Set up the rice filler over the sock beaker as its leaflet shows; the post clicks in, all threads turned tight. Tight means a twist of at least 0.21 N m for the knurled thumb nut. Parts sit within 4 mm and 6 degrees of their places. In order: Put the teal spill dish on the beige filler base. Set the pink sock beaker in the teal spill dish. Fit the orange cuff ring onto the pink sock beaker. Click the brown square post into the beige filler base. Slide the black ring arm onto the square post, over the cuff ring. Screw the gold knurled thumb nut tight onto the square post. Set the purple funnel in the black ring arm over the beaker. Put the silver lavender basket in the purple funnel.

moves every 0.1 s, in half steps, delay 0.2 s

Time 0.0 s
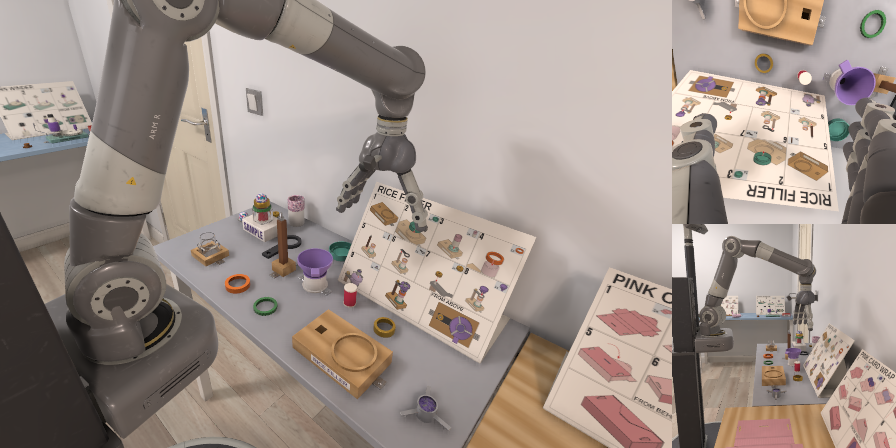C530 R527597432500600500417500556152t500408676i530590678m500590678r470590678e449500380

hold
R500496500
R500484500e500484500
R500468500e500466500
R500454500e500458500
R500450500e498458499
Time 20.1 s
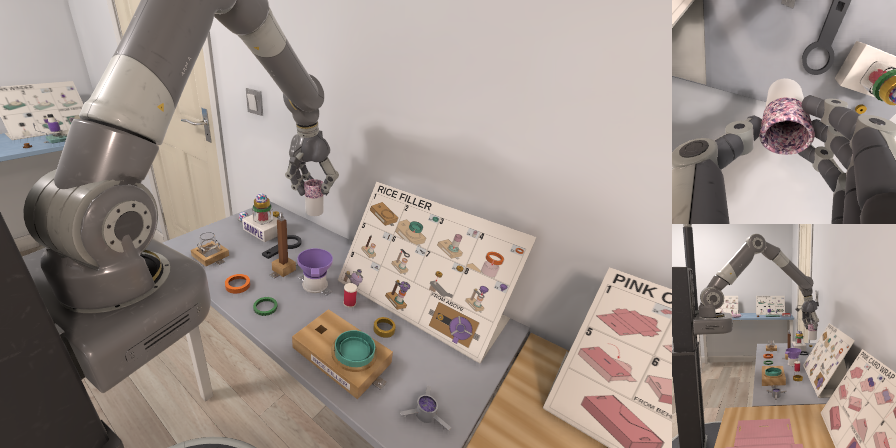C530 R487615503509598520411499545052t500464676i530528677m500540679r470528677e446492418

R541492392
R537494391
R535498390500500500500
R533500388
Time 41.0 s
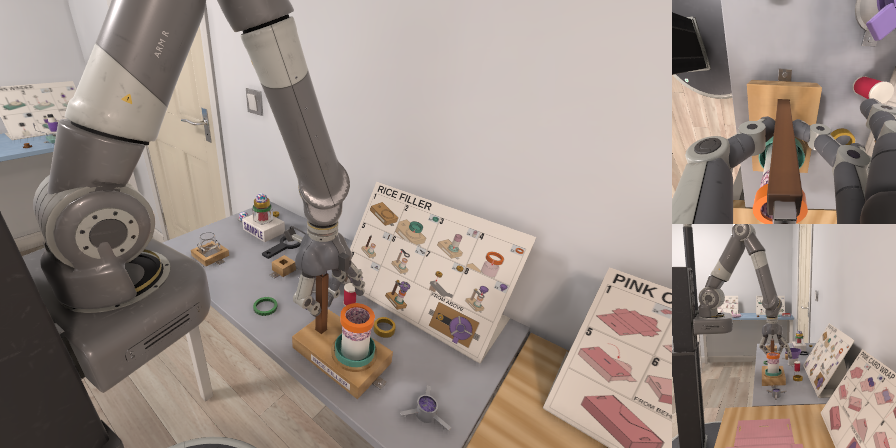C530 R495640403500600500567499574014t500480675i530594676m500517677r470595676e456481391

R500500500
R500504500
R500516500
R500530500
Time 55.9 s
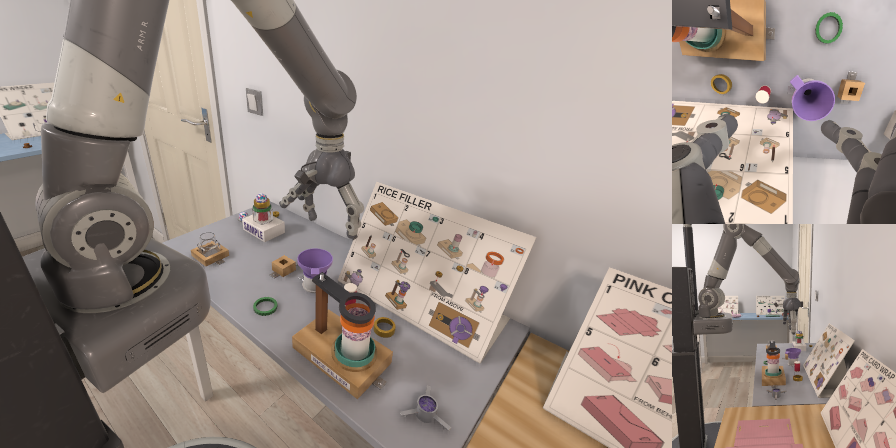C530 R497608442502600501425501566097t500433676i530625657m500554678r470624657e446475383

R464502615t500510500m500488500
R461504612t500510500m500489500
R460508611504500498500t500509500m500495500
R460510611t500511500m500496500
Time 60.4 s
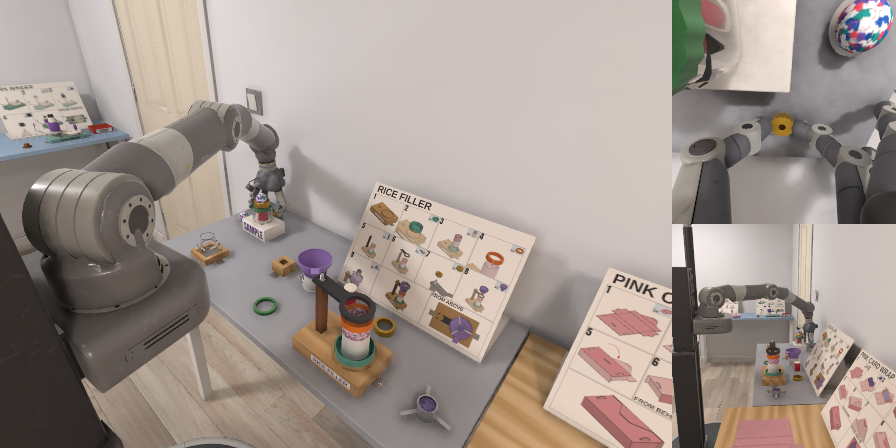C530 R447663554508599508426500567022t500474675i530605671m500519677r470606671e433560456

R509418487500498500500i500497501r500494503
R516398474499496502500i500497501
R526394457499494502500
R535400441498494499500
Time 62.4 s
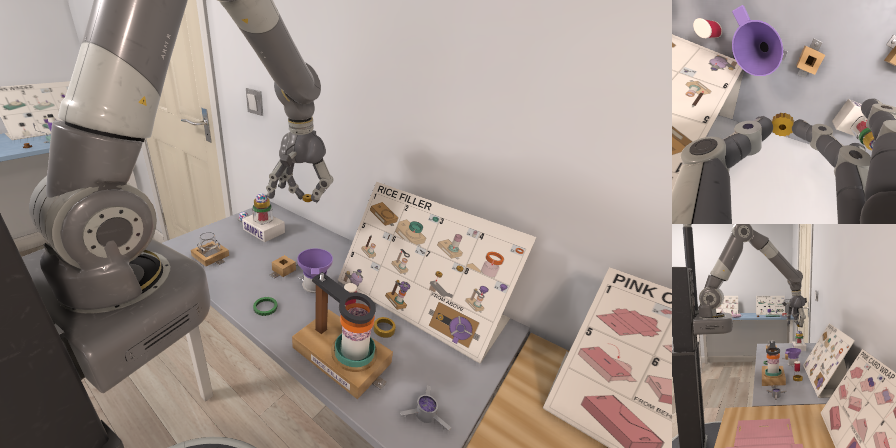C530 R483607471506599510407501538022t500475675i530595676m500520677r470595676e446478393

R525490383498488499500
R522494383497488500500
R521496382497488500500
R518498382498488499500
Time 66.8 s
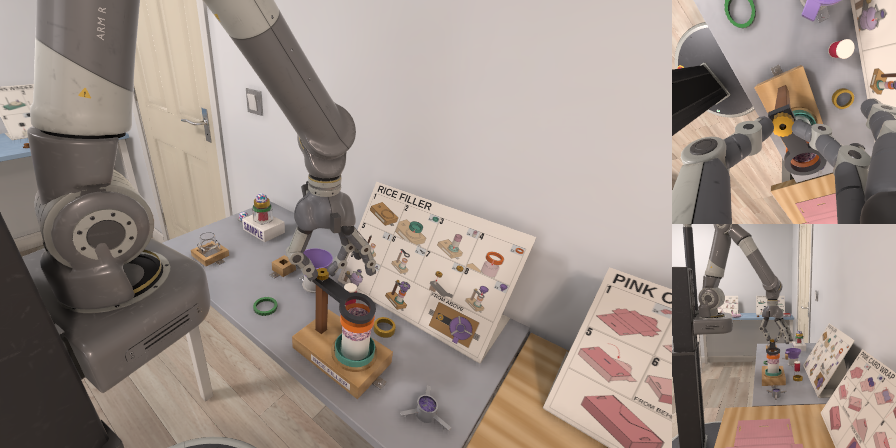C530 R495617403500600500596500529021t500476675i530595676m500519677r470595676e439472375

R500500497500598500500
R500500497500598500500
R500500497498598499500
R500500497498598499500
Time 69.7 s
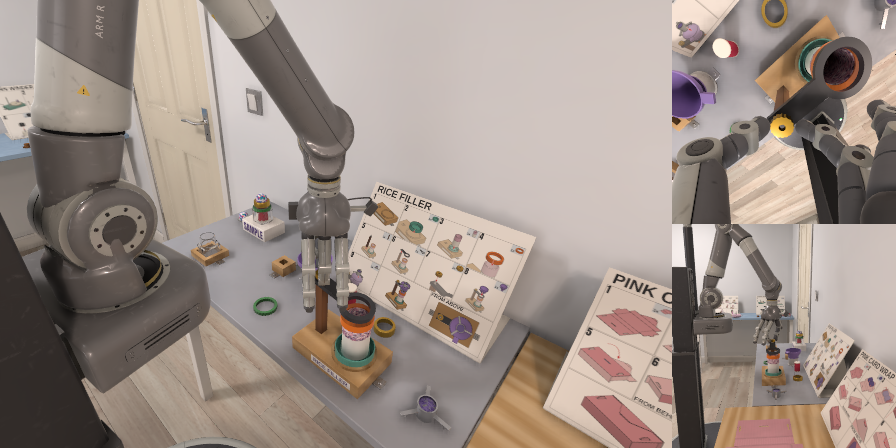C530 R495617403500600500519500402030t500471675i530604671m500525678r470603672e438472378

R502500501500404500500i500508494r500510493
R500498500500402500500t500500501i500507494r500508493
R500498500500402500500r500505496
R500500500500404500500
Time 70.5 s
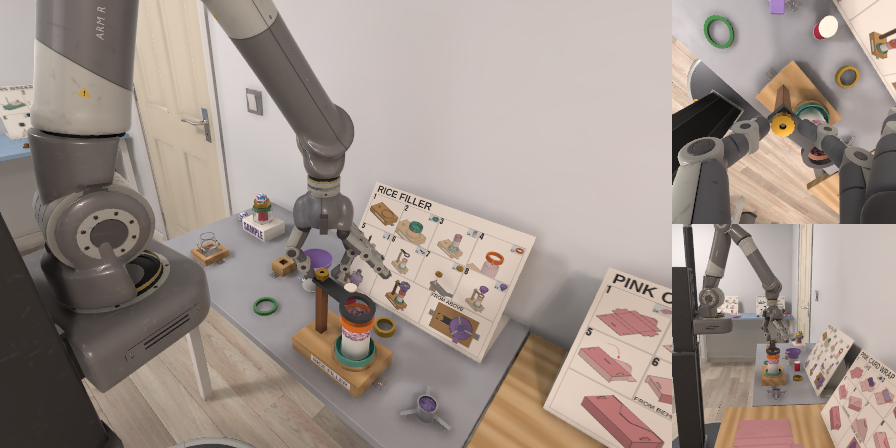C530 R495617403500600500599500513032t500471676i530620662m500527678r470624658e439472375

R500500500500404500500
R499500502500404500500
R497500500500404500500
R498500499500402500500
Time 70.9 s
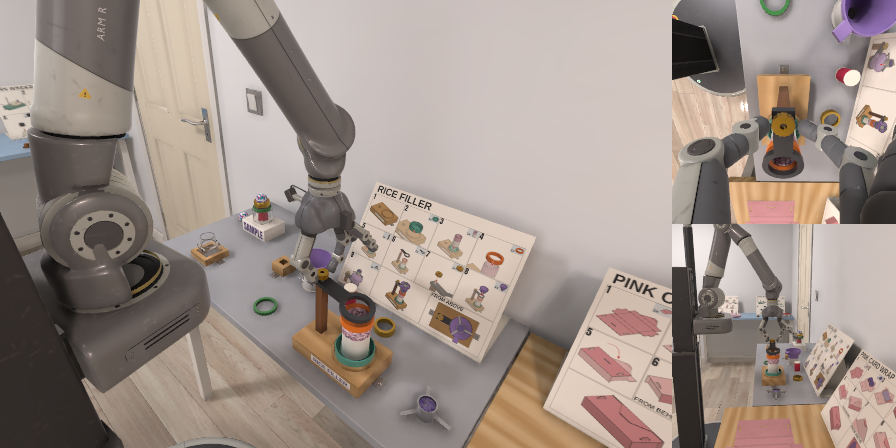C530 R495617403500600500563500577032t500471676i530624657m500527678r470624657e440472374

R500500500500402500500
R500500500500404500500
R500500500500404500500
R498500499500402500500
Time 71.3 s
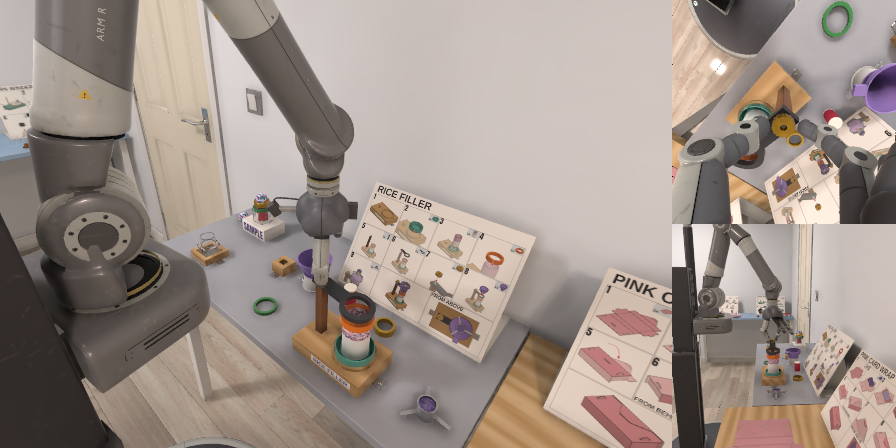C530 R495617403500600500492500600032t500471676i530625657m500527678r470624657e440472373

R498500499500404500500
R500500500500404500500
R501500498500402500500
R501500498500402500500
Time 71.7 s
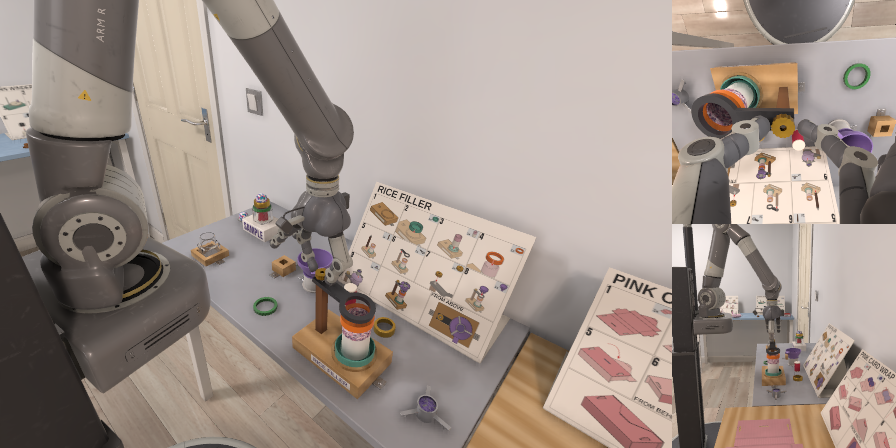C530 R495617403500600500426500568032t500471676i530625657m500527678r470624657e440471372

R498500499500420500500t500505500m500495500
R500500500500450500500
R500500500500496500500t500501500m500499500
R500500500500552500500t500503499i500498502m500497499r500498502
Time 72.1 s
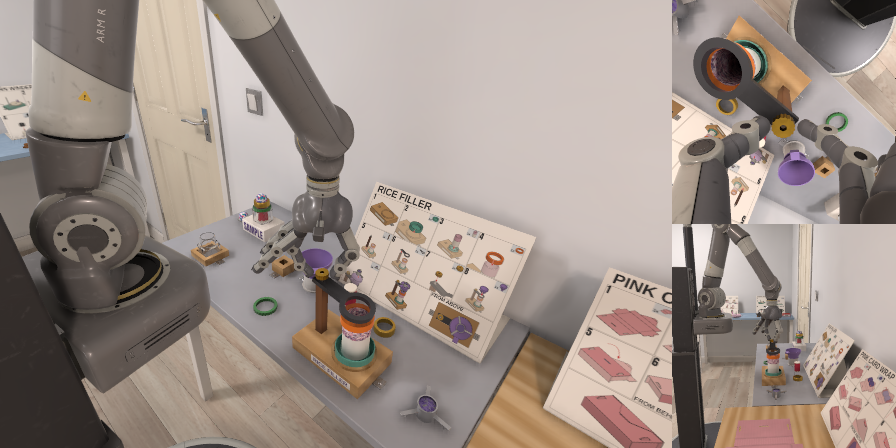C530 R495617403500600500400500504030t500472676i530625657m500526678r470624657e441471370

R499500502500586500500t500506498i500493506m500491497r500496504
R499500502500594500500t500511496i500493506m500485495r500493506
R502500501500596500500i500492506r500492506
R502500501500598500500t500510497i500492506m500488496r500492506
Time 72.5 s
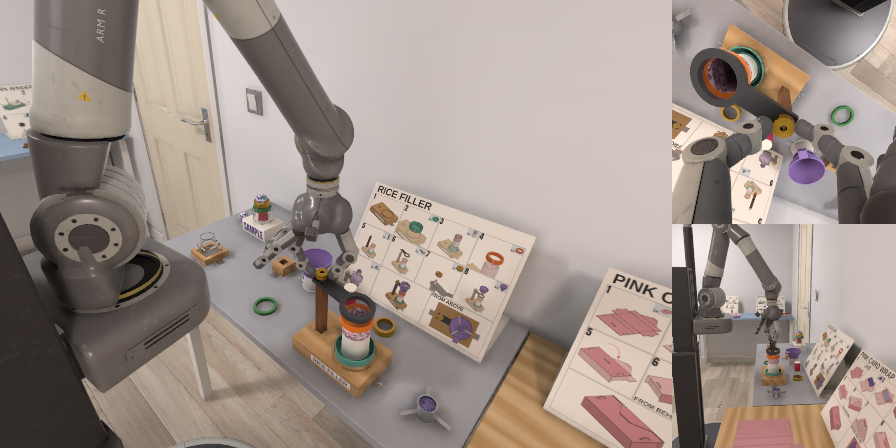C530 R495617403500600500405500532023t500475676i530623659m500521677r470623658e441472371

R502500501500598500500i500492506r500492506
R502500501500598500500i500492505m500489496r500492505
R502498501500598500500t500508498i500492505r500492505
R502500501500600500500i500492505m500489497r500492505
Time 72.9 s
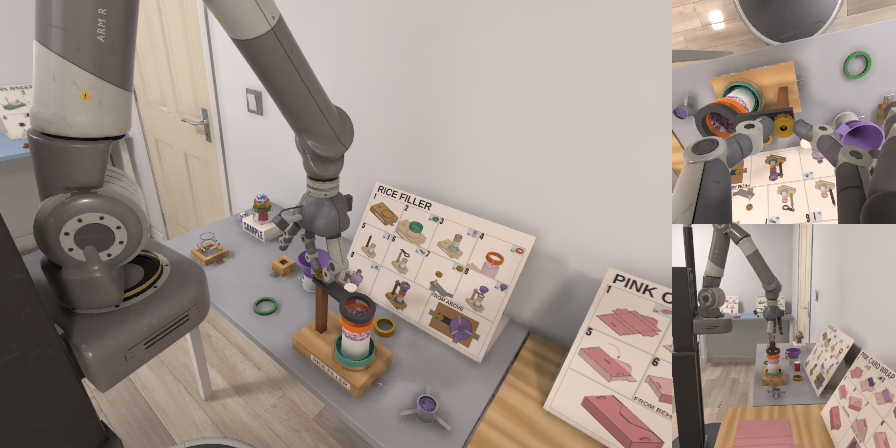C530 R495617403500600500452500588021t500476675i530613667m500520677r470613666e441472372

R501500498500600500500i500492505m500490497r500492505
R501500498500598500500t500507498i500492504m500491498r500492504
R503500500500598500500t500506498i500495502m500492497r500492504
R503500500500598500500i500497501m500493498r500494503
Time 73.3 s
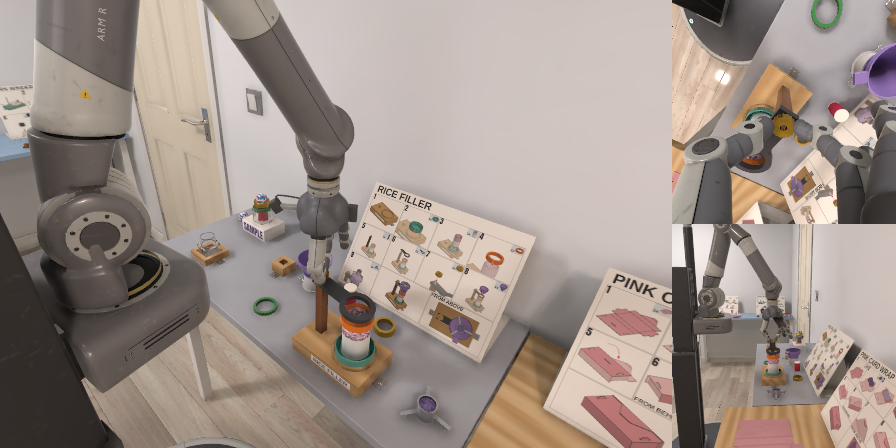C530 R495617403500600500527500596021t500476676i530603673m500521677r470603672e440472373

R501500498500600500500t500505498i500498501m500494498r500497501
R501500498500600500500t500504499i500499500m500495499r500501500
R501500498500598500500i500502499r500503498
R501500498500600500500m500495498r500504498
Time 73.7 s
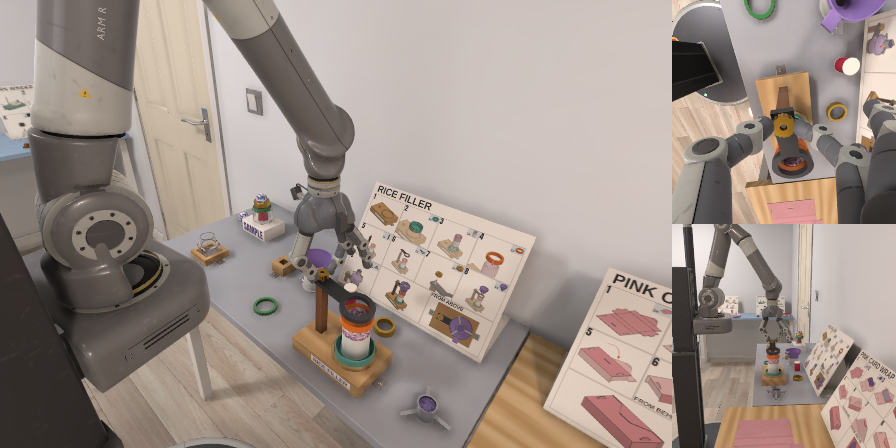C530 R495617403500600500586500550021t500476676i530597675m500521677r470595676e439472375

R501500498500600500500i500503499
R500500497500600500500i500503499m500496499r500503499
R500500497500598500500i500504498r500504498
R500500497500598500500
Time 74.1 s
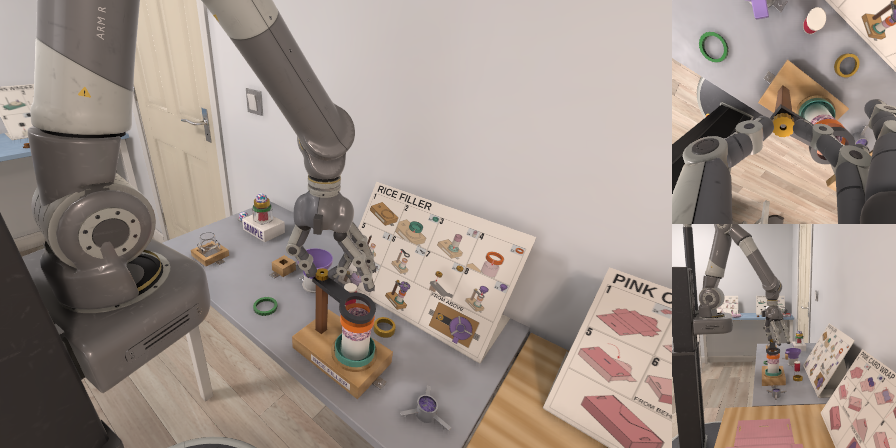C530 R495617403500600500597500476022t500475676i530599674m500521677r470599674e439472376

R501500498500600500500
R501500498500600500500i500501499r500501499
R500500497500598500500t500504499i500502499m500497499r500502499
R498500499500598500500i500504498m500498499r500504498
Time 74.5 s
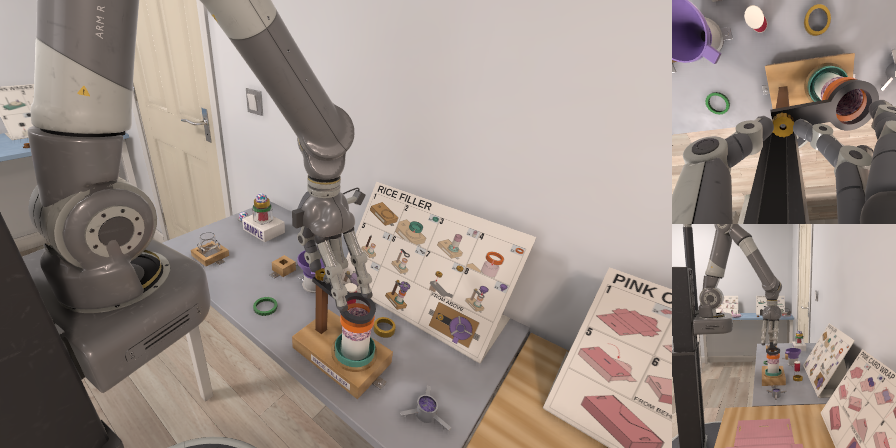C530 R495617403500600500553501415022t500475676i530603672m500521678r470603672e438472377

R498502499500600500500t500503499i500505497r500505497
R498502499500600500500i500505497m500499500r500505497
R500500500497598500500t500504498i500504497m500497499r500504497
R500500500499598502500t500506498i500500499m500496499r500501500
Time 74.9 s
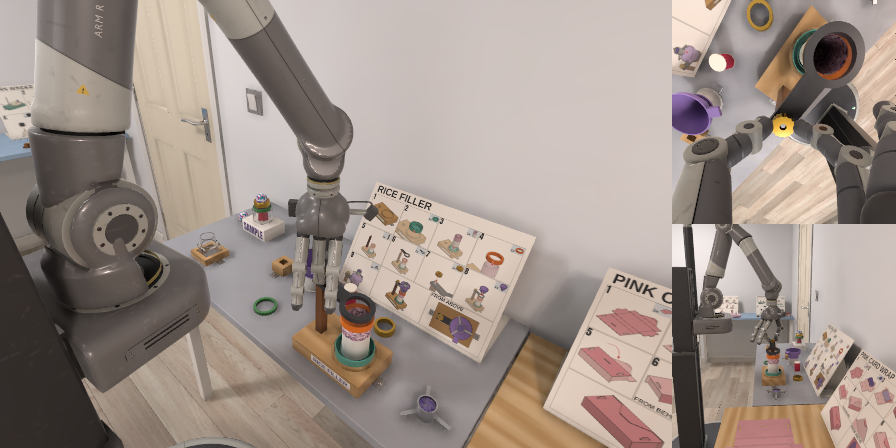C530 R495617403500600501479501402023t500475676i530607670m500521677r470606670e437472378

R498502499500600500500i500497502m500495498r500497502
R498500499500576500500t500506498i500494504m500493498r500493504
R498500499500534500500i500493504r500493504
Rt500507498i500492504m500492498r500492504
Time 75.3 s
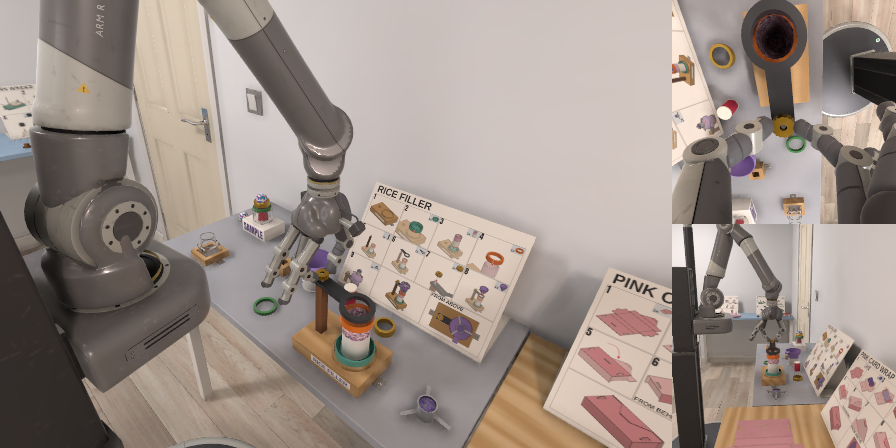C530 R495617403500600500416500445022t500475676i530608669m500521677r470609669e436472381

Ri500493504r500492504
Ri500494503
R500500500500492500500t500503499i500499501m500496499r500499500
R500500500500482500500t500501500i500504498m500501500r500504498
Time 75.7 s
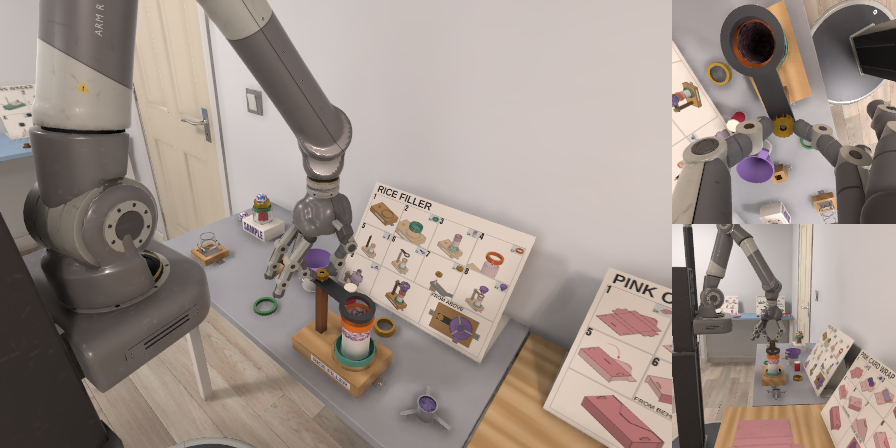C530 R495617403500600500409500459022t500476676i530600674m500520677r470599674e435472381

R500500497500458500500t500498500m500502500
R501500498500426500500t500497500m500503500
R500500500500408500500t500496500i500501499m500503500
R500500500500402500500
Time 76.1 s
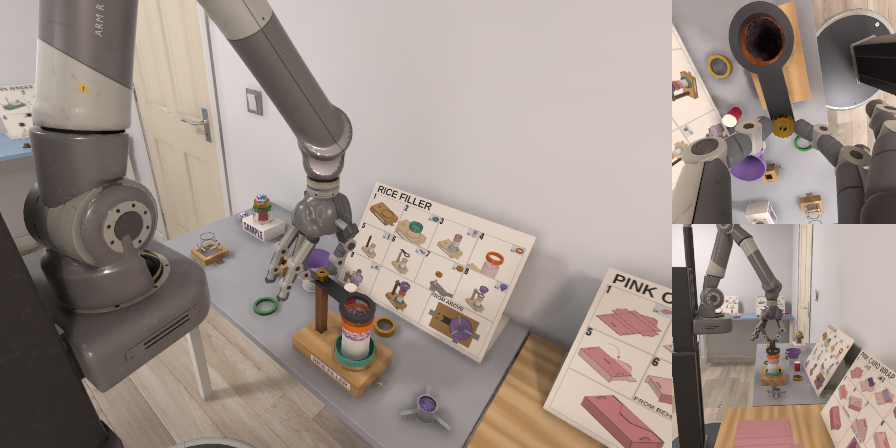C530 R495617403500600500417500444024t500475676i530600674m500522678r470600673e436472381

R500500500500400500500
R501500498500402500500i500507496m500502500r500507496
R503500500500402500500i500514492r500514492
R502498501500402500500i500515490r500518488
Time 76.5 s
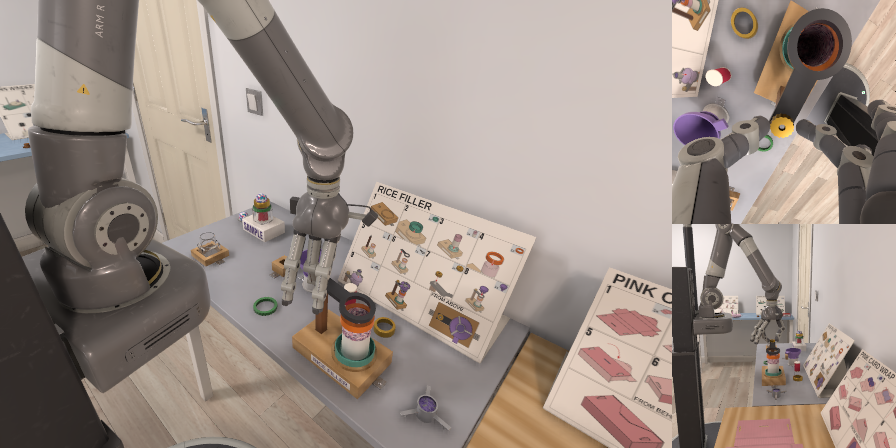C530 R495617403500600500477500403030t500471676i530601673m500525678r470601673e437472379

R500498500500402500500i500513491m500501500r500513490
R500500500500402500500i500509493r500509493
R502500501500402500500i500506495r500506495
R502500501500402500500i500504497
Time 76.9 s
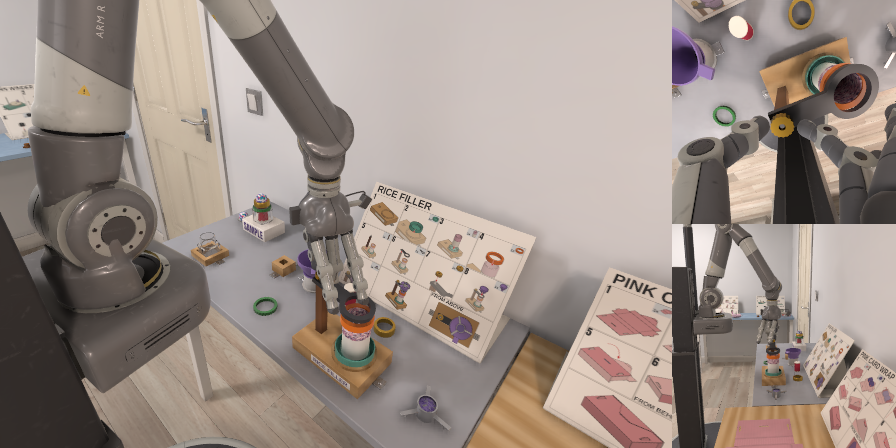C530 R495617403500600500551500414032t500471676i530617663m500526678r470618662e438472377

R500500500500402500500
R499500502500402500500r500501499
R499500502499400502500i500501499
R500500500499402502500
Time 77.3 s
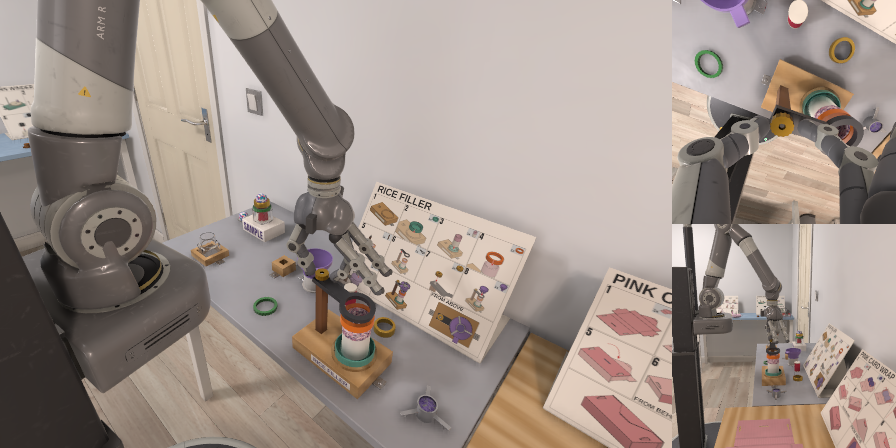C530 R495617403500600500596500473033t500471676i530624658m500527678r470624658e439472376

R500500500502402501500
R500500500502402501500
R500500500500402500500
R499500502500402500500
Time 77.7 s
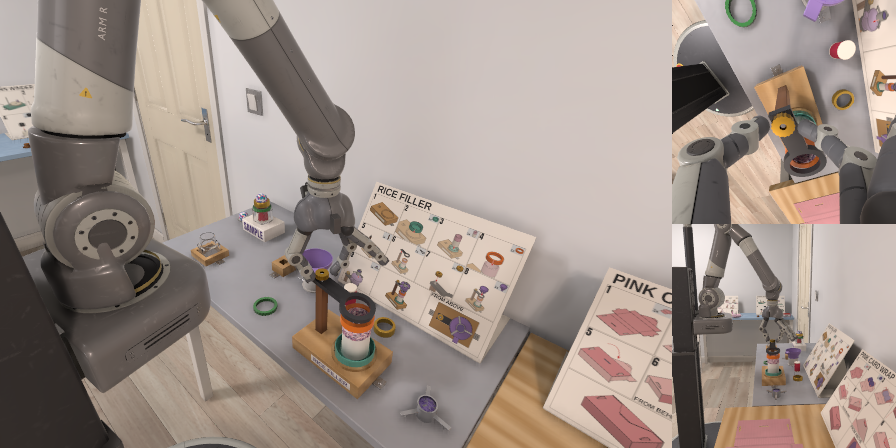C530 R495617403500600500588500548033t500471676i530623659m500527678r470624657e440472375

R499500502500402500500
R500500500500402500500
R500500500500402500500
R498500499500402500500
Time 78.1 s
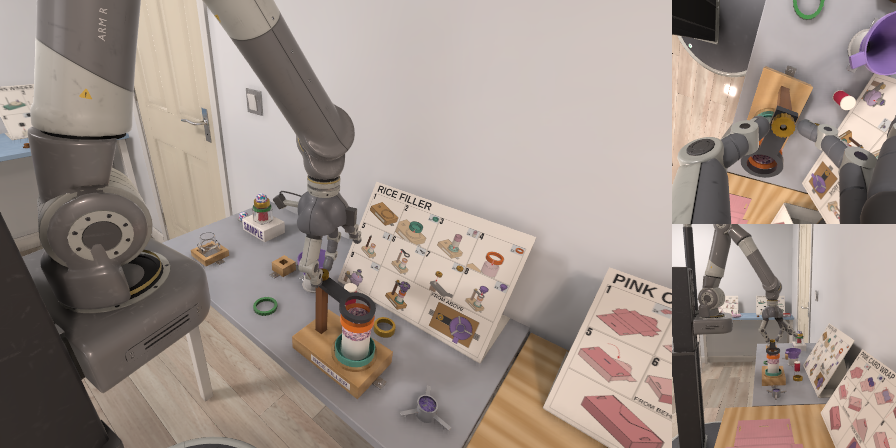C530 R495617403500600500530500595033t500471676i530623659m500527678r470624657e440472374

R498500499500402500500
R500498500500404500500
R500500500500402500500
R498500499500402500500
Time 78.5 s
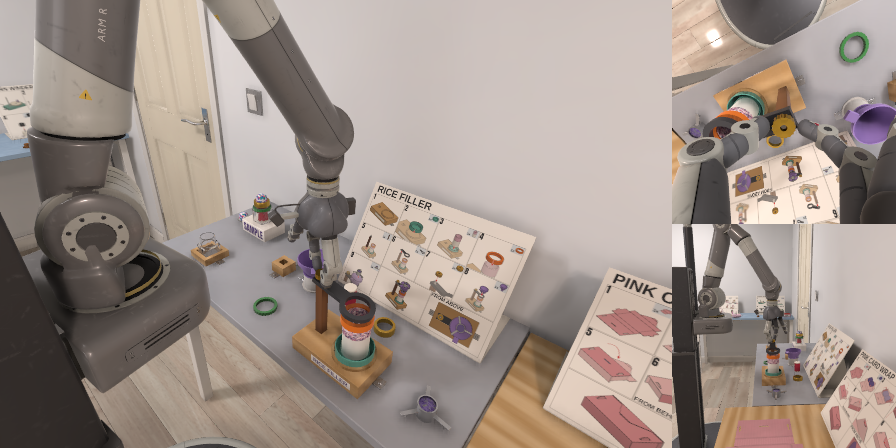C530 R495617403500600500456500590033t500471676i530623659m500527678r470624657e441472372

R500500497500402500500
R501500498500402500500t500501500
R500500500500422500500t500505500m500496500
R500500500500452500500
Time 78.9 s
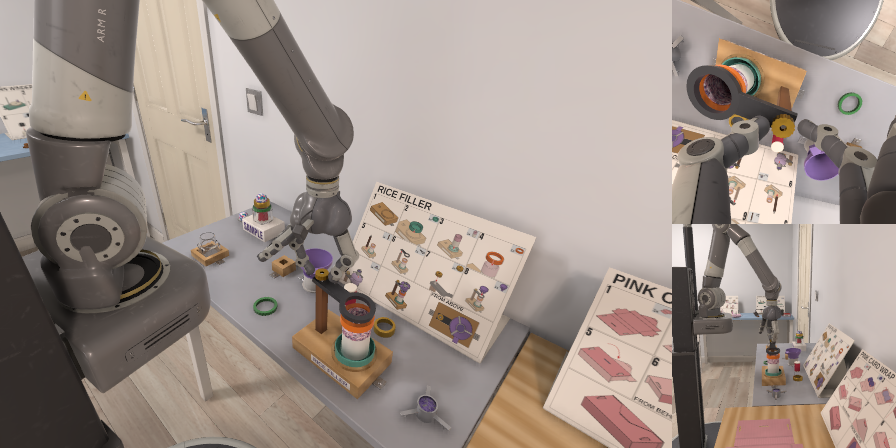C530 R495617403500600500406500534033t500471676i530623659m500527678r470624657e441472371

R500500500500502500500t500504500m500496500
R499500502500558500500t500503499i500501499m500497499r500499501
R499500502500588500500t500506498i500498502m500492498r500494505
R500500500500596500500t500509497i500494505m500488496r500493506
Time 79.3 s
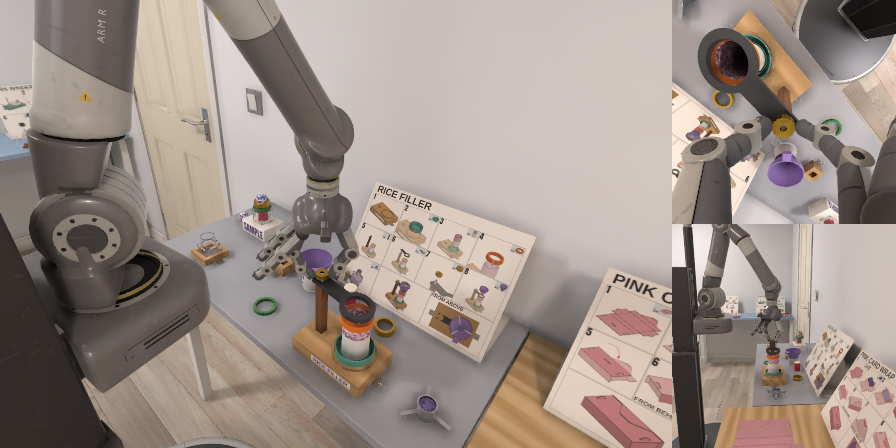C530 R495617403500600500400500500026t500474676i530623659m500523678r470624657e441472371

R500500500500600500500t500509497i500491507r500492506
R500500500500600500500t500510497i500491507m500488496r500492506
R500500500500600500500t500509497i500494504m500489496r500492506
R502500501500600500500t500508498i500497502m500489497r500492505
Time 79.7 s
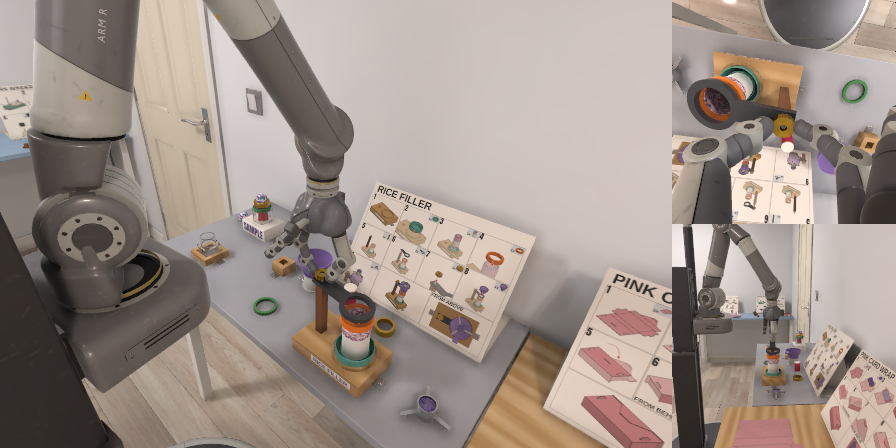C530 R495618403500600500425500566021t500476676i530616665m500521677r470618663e441472372

R502500501500598500500t500507498m500491497r500492505
R502498501500598500500r500492505
R500500500500600500500t500506498m500492497r500492505
R501500498500600500500m500493498r500492504
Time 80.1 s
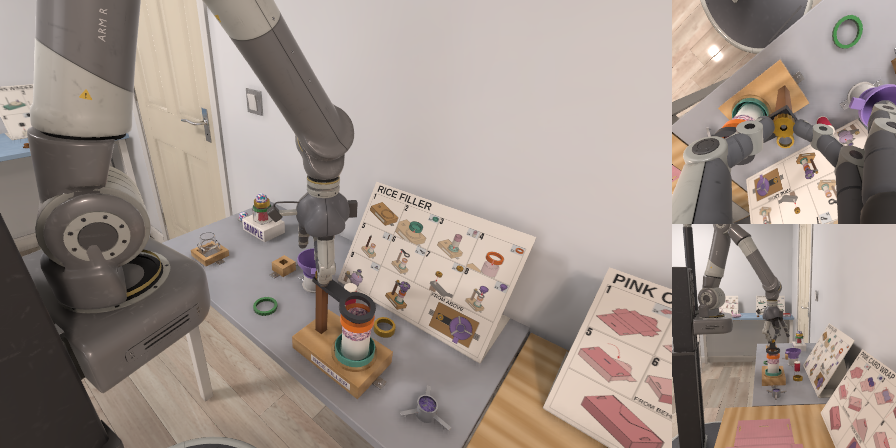C530 R495618403500600500493500600021t500476676i530606672m500521677r470608669e440472373

R503498500500598500500t500505498r500493503
R503500500500598500500r500495502
R501500498500600500500i500502499r500497502
R501500498500600500500
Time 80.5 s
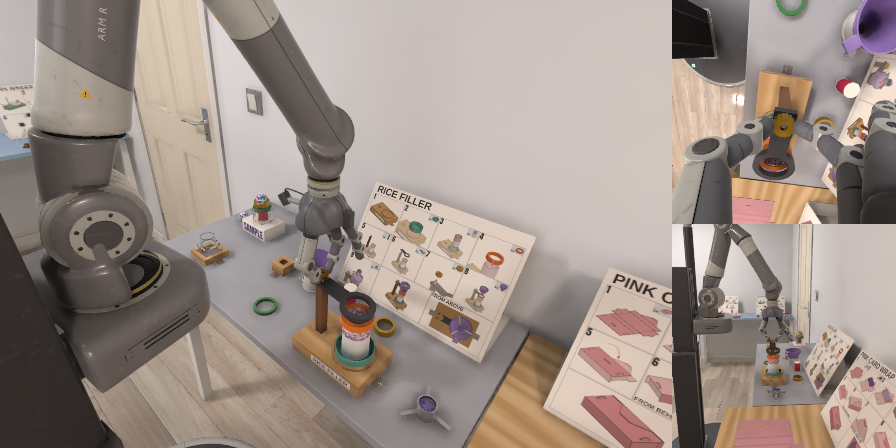C530 R495617403500600500564500577022t500476676i530606672m500521677r470598675e440472374

R501500498500598500500
R501498498500598500500t500507498m500492497r500499500
R501500498500600500500
R500500497500600500500
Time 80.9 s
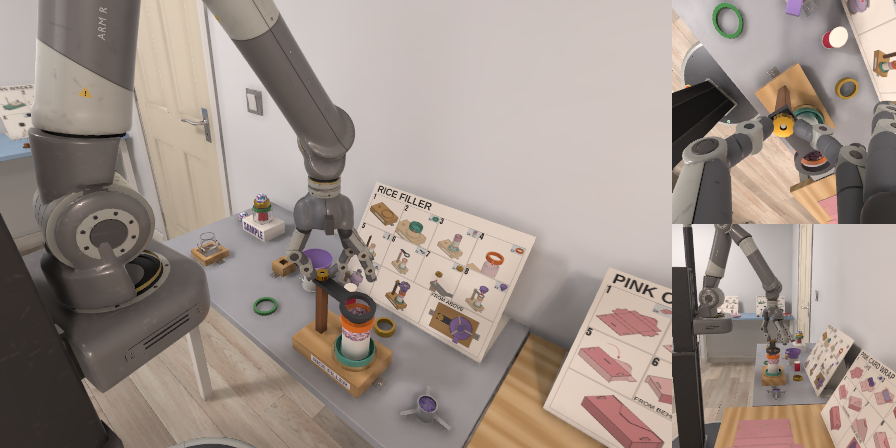C530 R495618403500600500599500511022t500476676i530607671m500521677r470595676e439472376

R500498497500600500500
R500498497500598500500
R500500497500598500500
R498500499498598499500
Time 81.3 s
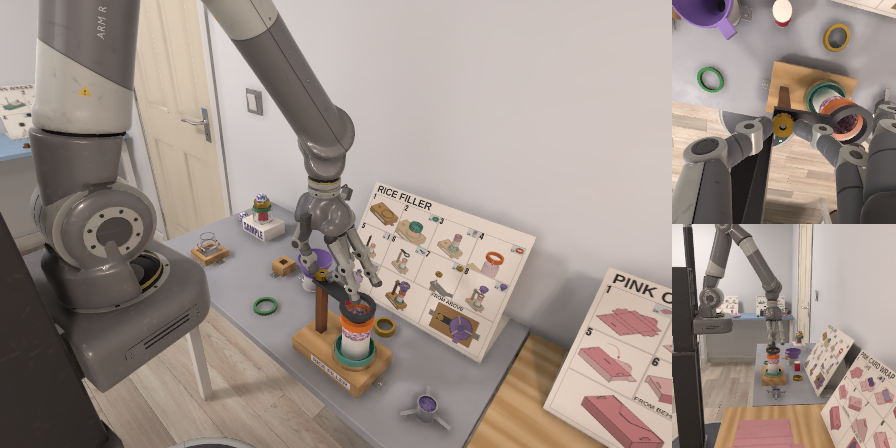C530 R495618403500600500578500438022t500475676i530608671m500520677r470595676e438472377

R498498499498600499500
R498500499500600500500
R498500499500598500500
R500498500500598500500
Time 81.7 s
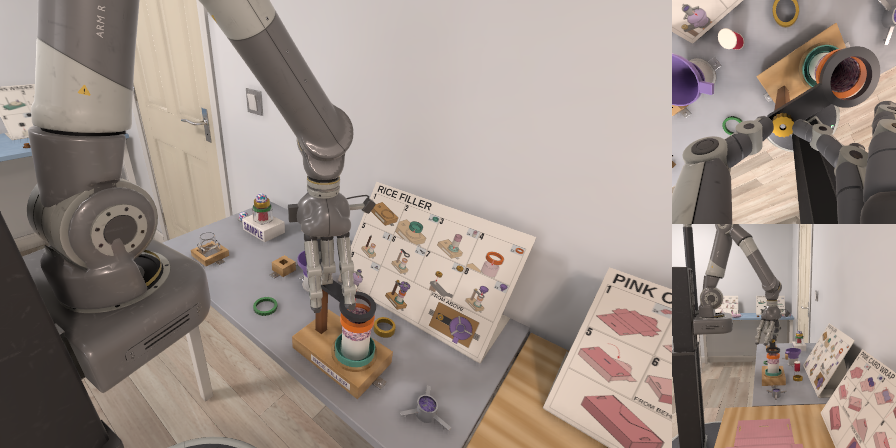C530 R495618403500600500513500401022t500475676i530608671m500520677r470595676e437472378

R498498499500600500500
R498500499500600500500
R500500500500598500500
R500498500500568500500
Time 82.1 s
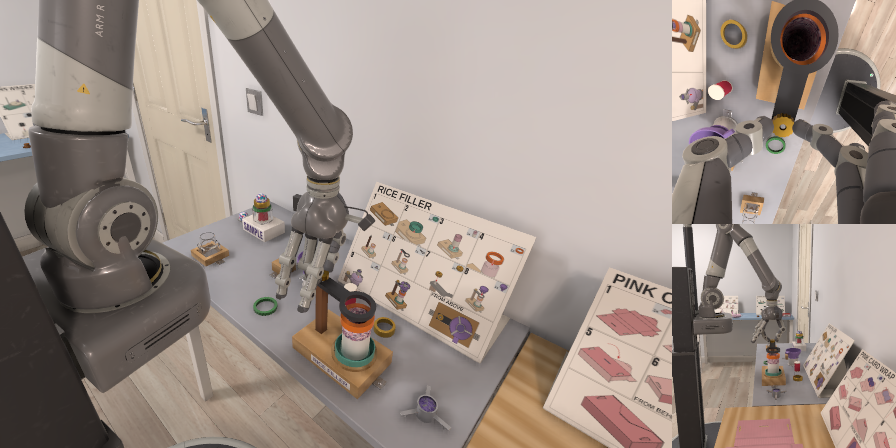C530 R495618403500600500440500420022t500475676i530608671m500520677r470595676e436472380

R500498500500526500500
hold
R500498497500500500500
hold
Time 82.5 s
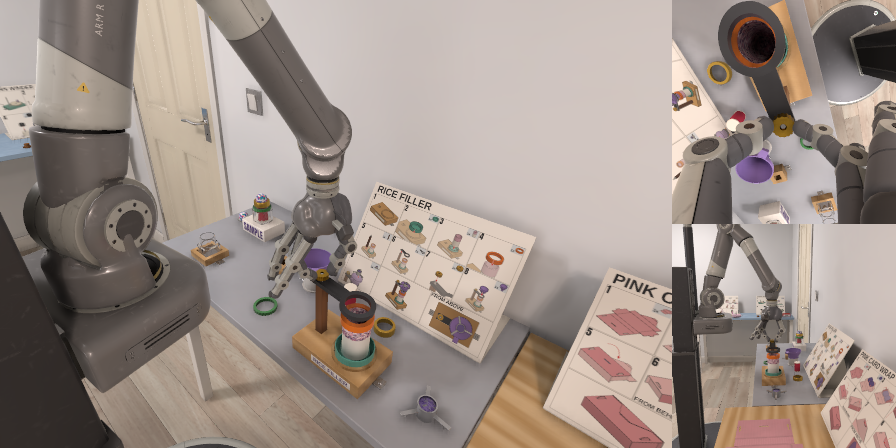C530 R495618403500600500409500458022t500476676i530608671m500521677r470595676e435472382

Rm500493498
R500500500500492500500t500503499m500497499
R498500499500478500500t500499500m500501500
R500498497500452500500t500498500m500502500
R501498498500422500500t500497500m500503500
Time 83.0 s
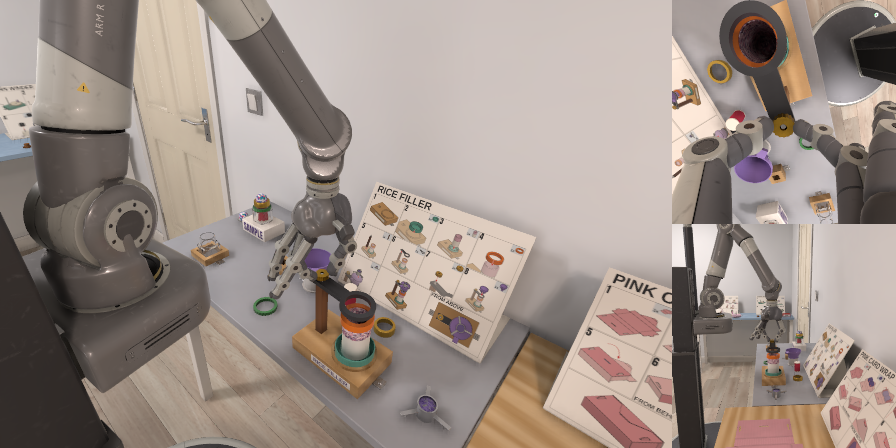C530 R495618403500600500411500454022t500476676i530608671m500521677r470595676e435472382

R500500500500404500500t500497500m500503500
R500500500500400500500
R500500500500402500500
R502500501500402500500i500504497r500507497
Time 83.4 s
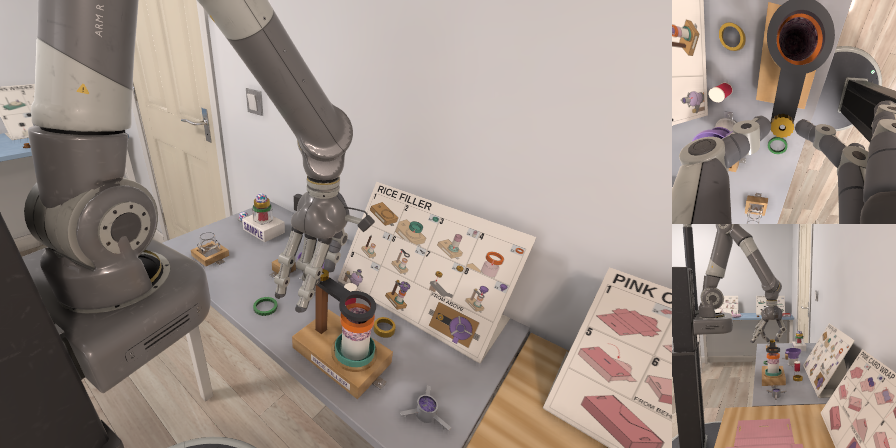C530 R495617403500600500454500411029t500472676i530608671m500524677r470595676e436472380

R502500501500402500500i500509494m500501501r500518490
R500500500500402500500i500513490m500502501r500520489
R500500500500402500500i500511491r500518488
R502500501500402500500i500508493r500512490
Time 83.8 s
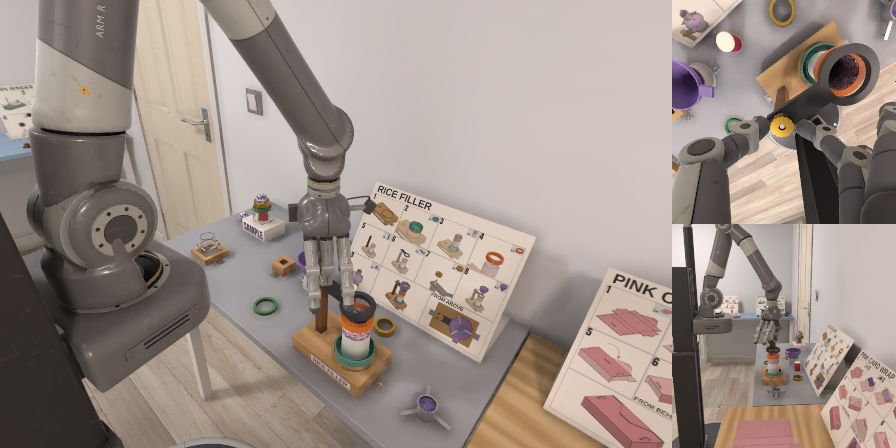C530 R495617403500600500528500404031t500471676i530614666m500525678r470606670e437472378

R502500501500402500500i500505496r500505496
R500500500500402500500i500505496r500507494
R500500500500402500500i500505496r500508493
R500500500500402500500r500505496
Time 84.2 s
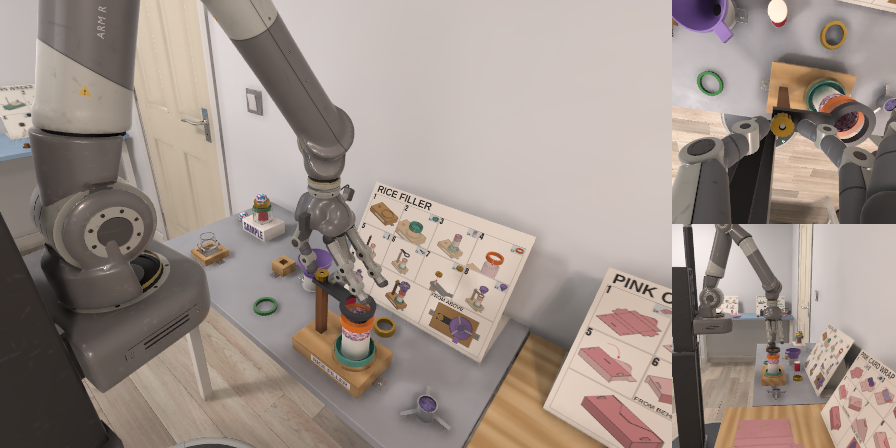C530 R495618403500600500587500450032t500471676i530621660m500526678r470619662e438472377

R502498501500402500500
R500498500499402502500
R499500502499402502500
R499500502500400500500
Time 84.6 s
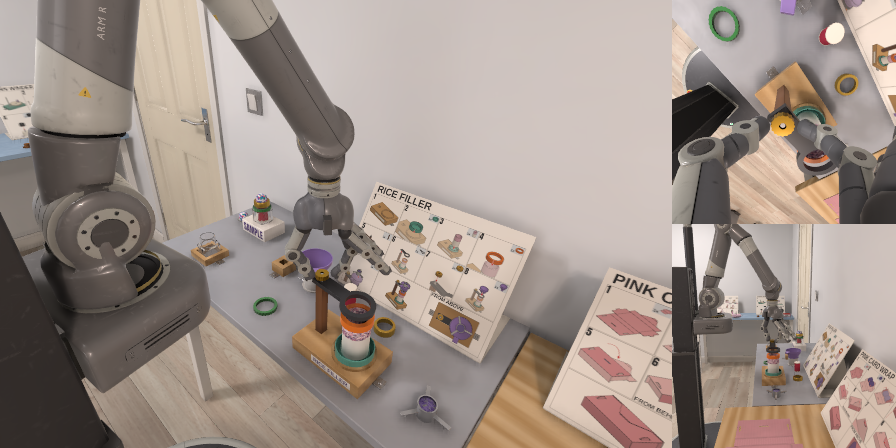C530 R495617403500600500597500524032t500471676i530625657m500526678r470624657e439472375

R500500500500402500500
R498500499500402500500
R500500500500402500500
R500500500500402500500
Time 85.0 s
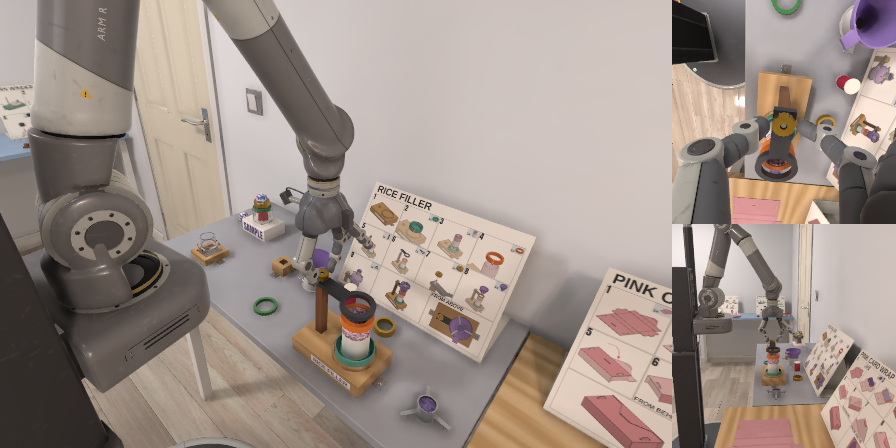C530 R495617403500600500553500585032t500471676i530625657m500526678r470625657e440472374

R499500502500402500500
R500500500500402500500
R500500500500402500500
R498500499499402502500
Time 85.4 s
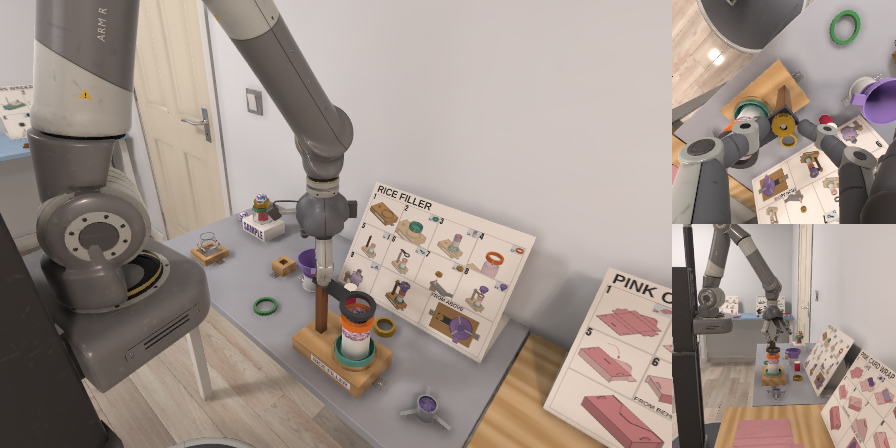C530 R495617403501600500480500598032t500471676i530625657m500526678r470625657e440472373

R498500499499402502500
R500500500500402500500
R501500498500402500500
R500500497500404500500t500503500m500497500
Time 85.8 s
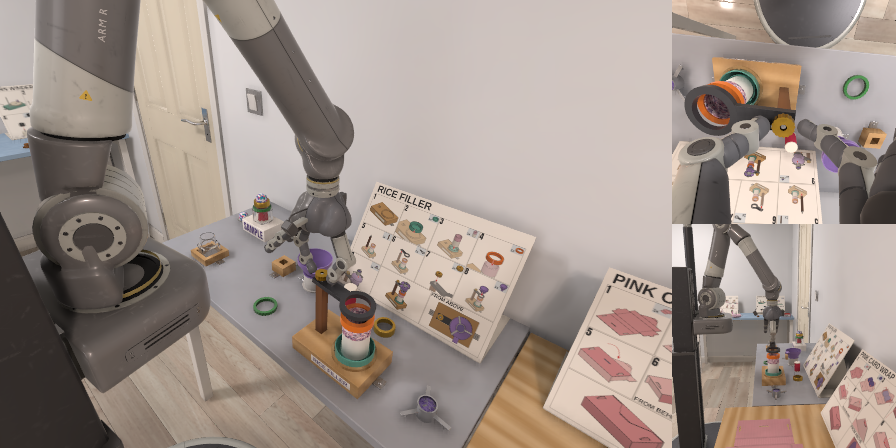C530 R495617403500600500417500556032t500471676i530625657m500526678r470625657e441472372

R500500500500426500500t500502499i500499500m500497499
R500500500500460500500t500506499i500496503m500492498r500497503
R500500500500514500500t500501500i500501500m500499500r500500499
R500500500500566500500t500503499i500500501m500496499r500499501
